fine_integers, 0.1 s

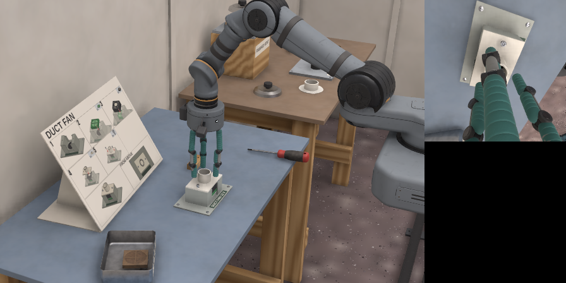R 640 -43 912, 1 0 -100, -50 -87 -1, 54. Base. Camera 2 1384 1792, 35 -82 -45, -91 -40 2
64002,-4279,91180,-30324,8081,-122,5358,0,0,0

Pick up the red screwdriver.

63769,-4555,93680,-30253,8346,-123,5356,4,1,-1
